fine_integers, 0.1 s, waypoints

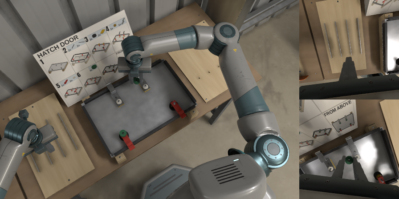R 602 -70 113, 0 -1 -100, -55 -84 1, 28. L 519 371 137, 0 0 -100, 0 -100 0, 0. Base. Camera 138 155 1169, 31 -20 -93, -53 -85 0
60249,-7032,11261,30025,-9000,7,2791,51894,37074,13653,31412,-9,-20,0,0,0,0

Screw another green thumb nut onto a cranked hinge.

59237,-2262,11159,30997,-5183,36,1791,51857,36975,13703,31371,95,40,6,-4,-6,3
